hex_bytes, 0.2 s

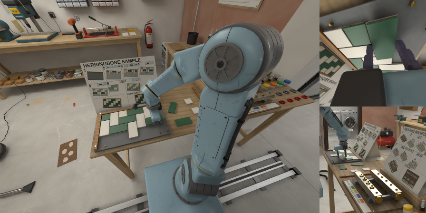R -36 488 383, -1 100 8, 25 8 -96, 48. Base. Head -15 47. Camera 534, 0 73 68, 100 0 0

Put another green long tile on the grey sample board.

80180283D800800800788800800800800800
